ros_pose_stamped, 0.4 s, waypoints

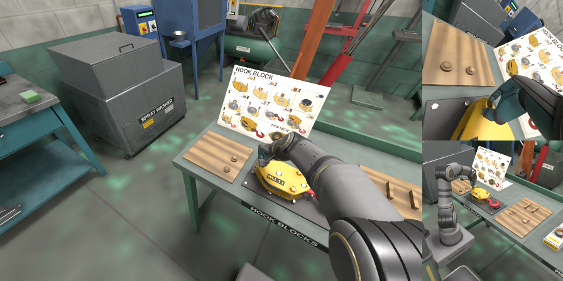R 470 268 63, -2 -1 -100, 75 66 -2, 6, tips 12 27 104, 13 53 105, 5 37 58. Base. Camera 9 203 589, 61 38 -70, 53 -85 0
pose: {position: {x: 0.4704, y: 0.2676, z: 0.0633}, orientation: {x: -0.409, y: -0.912, z: 0.006, w: 0.006}}
gripper: {position: 0.0058}
thumb: {thumb_x: 0.0122, thumb_y: 0.0268, thumb_z: 0.1037}
index: {index_x: 0.0127, index_y: 0.0533, index_z: 0.1052}
middle: {middle_x: 0.0050, middle_y: 0.0372, middle_z: 0.0576}
base: {forward: 0.0000, left: 0.0000, turn_left: 0.000}

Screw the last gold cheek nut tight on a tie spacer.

pose: {position: {x: 0.4703, y: 0.2690, z: 0.0636}, orientation: {x: -0.773, y: -0.634, z: 0.002, w: 0.005}}
gripper: {position: 0.0000}
thumb: {thumb_x: 0.0143, thumb_y: 0.0402, thumb_z: 0.0993}
index: {index_x: 0.0151, index_y: 0.0382, index_z: 0.0999}
middle: {middle_x: 0.0050, middle_y: 0.0373, middle_z: 0.0544}
base: {forward: 0.0000, left: -0.0001, turn_left: 0.000}
